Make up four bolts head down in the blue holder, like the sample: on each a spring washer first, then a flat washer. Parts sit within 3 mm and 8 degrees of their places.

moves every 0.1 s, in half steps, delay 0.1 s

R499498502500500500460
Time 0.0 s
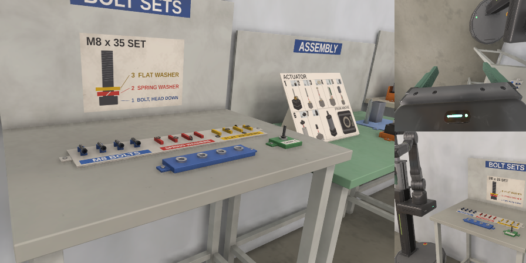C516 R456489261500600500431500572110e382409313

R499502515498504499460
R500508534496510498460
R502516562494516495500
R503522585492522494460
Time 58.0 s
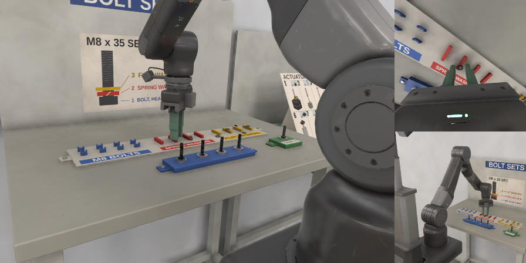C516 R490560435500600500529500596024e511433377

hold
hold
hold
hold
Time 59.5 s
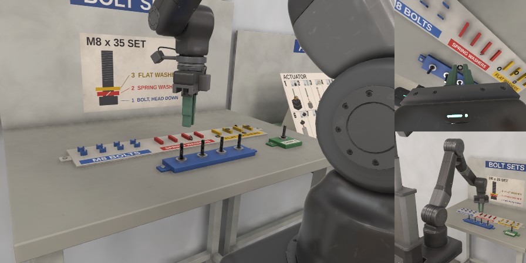C516 R499547419500600500528500596014e520421362

R538496432
R530508448
R517516471
R506518488
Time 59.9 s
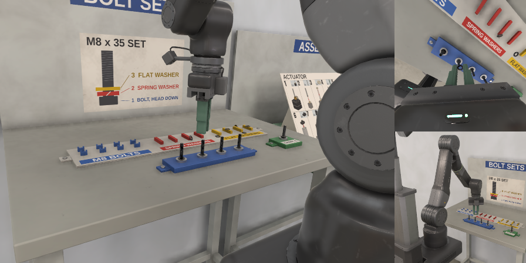C516 R507547406500600500528500596014e526415353

R502512496
hold
R501498498
hold
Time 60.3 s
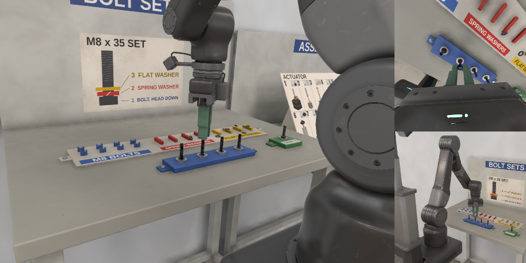C516 R507549405500600500528500596014e525416354

R501500498
R500504500
R500508500
R500514500
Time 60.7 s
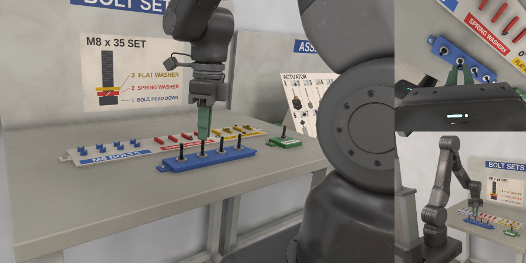C516 R507550405500600500528500596014e525416354

R501518498
R501528498
R501536498
R501530498
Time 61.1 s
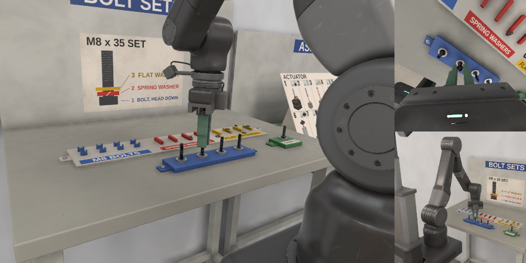C516 R507555405500600500528500596014e522418357

R501520498500500500510
R501510498500500500507
hold
hold
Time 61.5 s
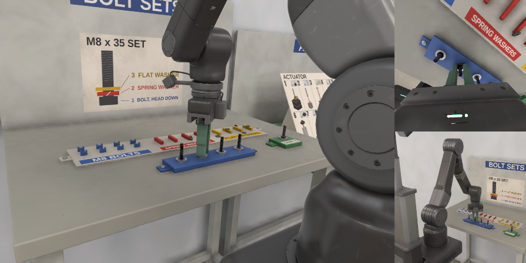C516 R507559405500600500528500596014e519420361

hold
hold
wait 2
R501482498503502506503
R502462501506502514500
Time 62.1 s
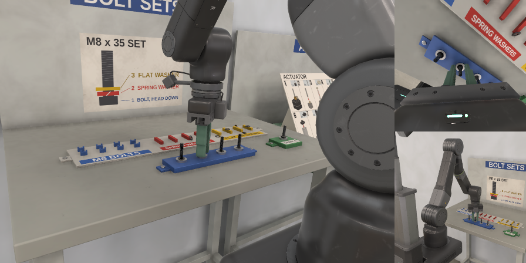C516 R507559405500600500528500596021e519420361

R503442504509502523500
R500436513509502530500
R498458539510502532500
R494490567510504532500
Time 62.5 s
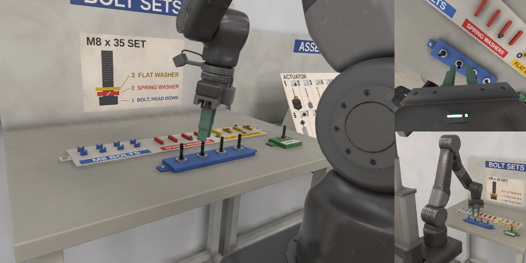C516 R507548407484599506530499595024e530414352

R492510584510504532500
R494518589512502533500
R494520585512502533500
R492522577510502532500
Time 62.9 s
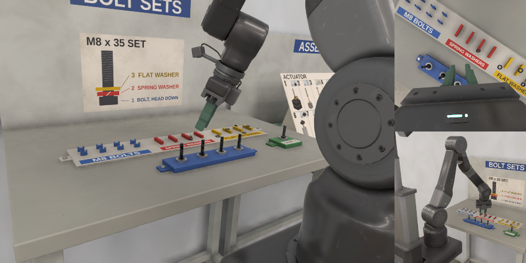C516 R505549424461591514532499595024e534418363

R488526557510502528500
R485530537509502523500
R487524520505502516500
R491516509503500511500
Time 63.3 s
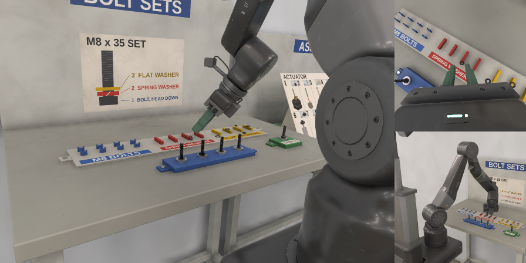C516 R503555437443580521534500594024e537426379

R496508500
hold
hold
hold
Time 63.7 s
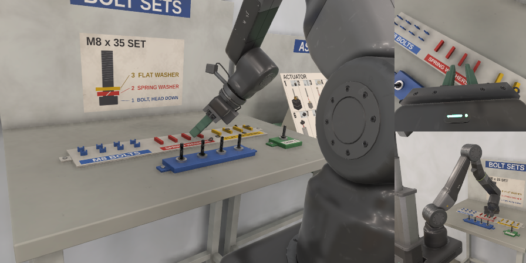C516 R502557439439577522534500594024e538428383

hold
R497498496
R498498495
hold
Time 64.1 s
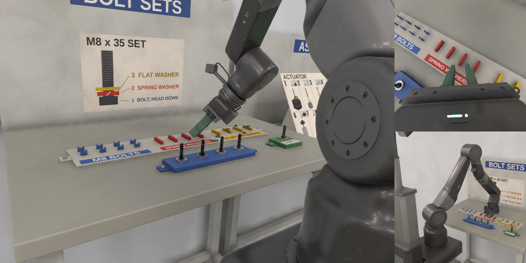C516 R501557439439577522534500594024e538428383

hold
hold
R503486499496504495500
R507474504491506491500
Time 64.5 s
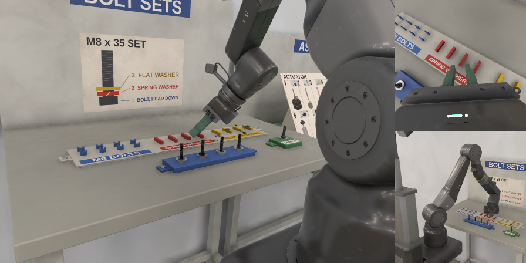C516 R501557438439577522534500594024e538428383

R525472513488510485500
R545478526484514478500
R560488536481516476500
R567496540481518476500
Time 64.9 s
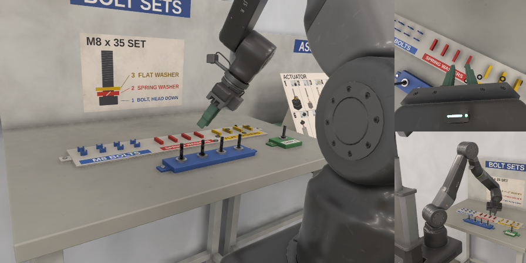C516 R508552443452586518543505590024e537425378

R571500541482518475500
R571500541484518474500
R573500542484518474500
R571500541484518474500
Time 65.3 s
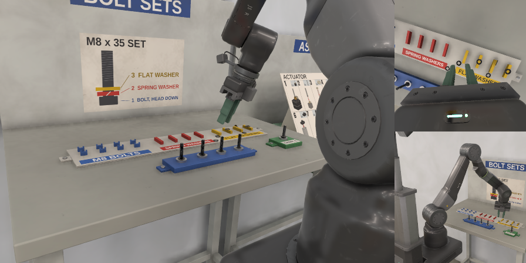C516 R524552452471595510556508583024e538427382

R566504539487518473500
R558510532489518474500
R543518525491516477500
R527524517492514480500
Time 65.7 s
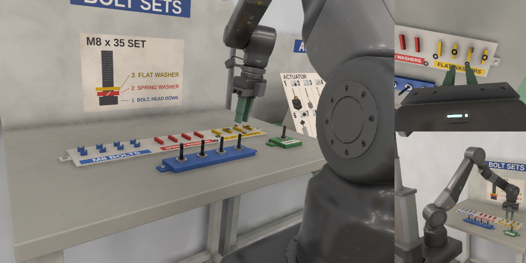C516 R537554461490599503568504573024e539433389

R512524506496510487500
R503518499497506492500
R500508496
R499502497501500498500
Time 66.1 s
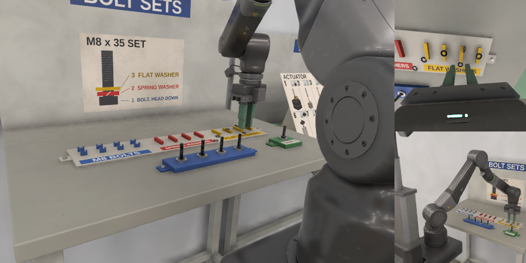C516 R540558463499600500573501569024e537437394

hold
R499498497
R499500497
R499508497
R499516497
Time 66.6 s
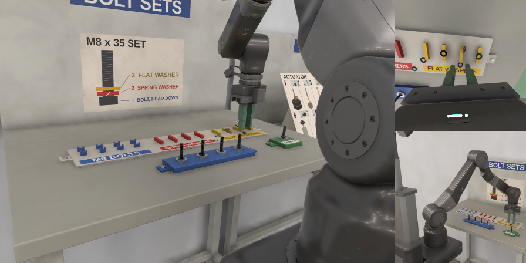C516 R540559463500600500573500569024e537438394

R498518499
R498514499
R499506497
hold
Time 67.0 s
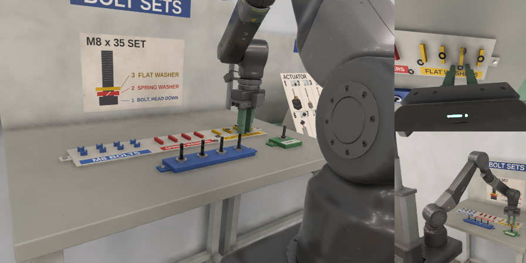C516 R540562463500600500573500569024e536440396

hold
R501500498500500500476
hold
hold
R499500497
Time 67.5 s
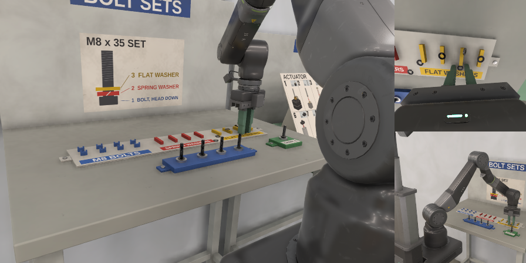C516 R540563463500600500572500569014e536440396

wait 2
R499482497500498500500
R498460495500494500500
R492438480500490500500
R483432459500486500500
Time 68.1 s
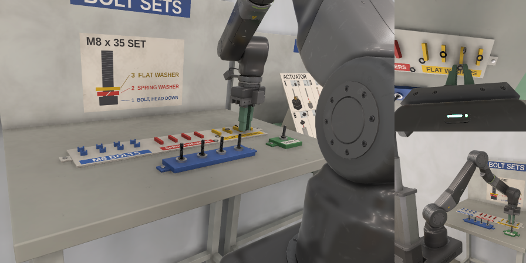C516 R540559463500600500571500570014e537438394

R471450435500484500500
R463474415500486500500
R460486407500486500500
R460488407500486500500
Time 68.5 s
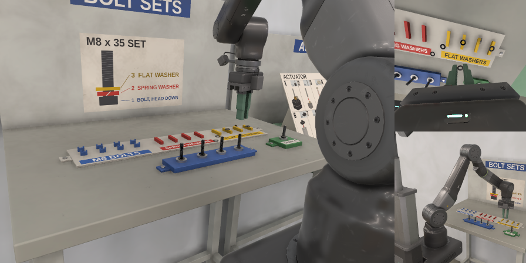C516 R535549452500600500564500577014e535427381

R460488407500486500500
R460488407497486501500
R461488410497486501500
R463492415500488500500
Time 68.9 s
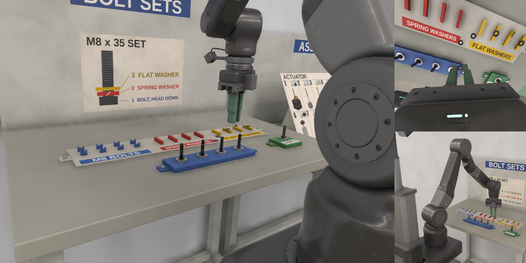C516 R526546429500600500554500584014e532419367

R469502430500488500500
R478512448499490502500
R487518468499492502500
R494518486
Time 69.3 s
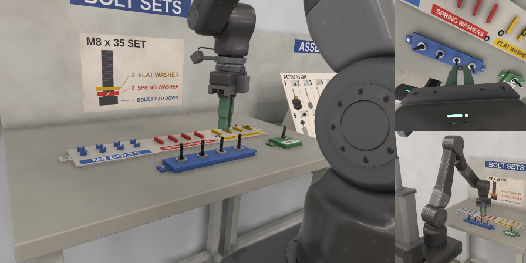C516 R519547414500600500546500589014e531416357

hold
hold
hold
hold
R501500498
